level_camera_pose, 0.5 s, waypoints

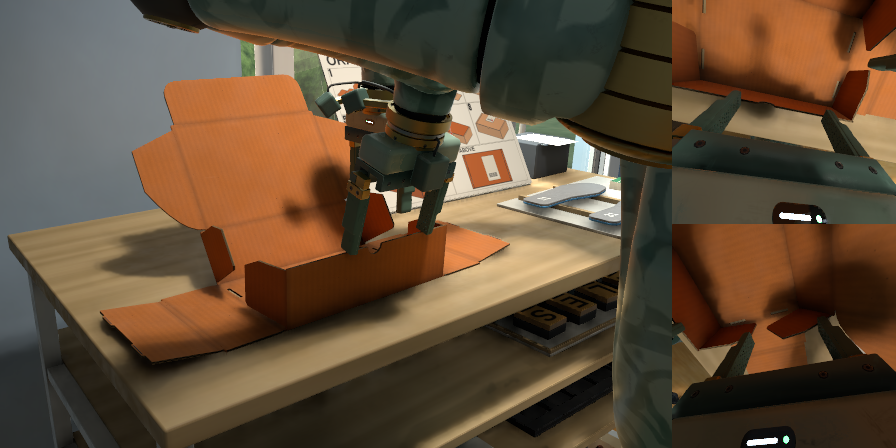R 63 238 871, -1 100 2, -61 -2 79, 86. L 64 238 709, -17 96 20, 79 0 62, 109. Base. Camera 322, 0 31 95, 100 0 0
R516560468499600502439498579086 L516559427483596520579500562109 B500500500

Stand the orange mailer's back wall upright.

R522561460501600500435501576084 L516562427482597518578503562110
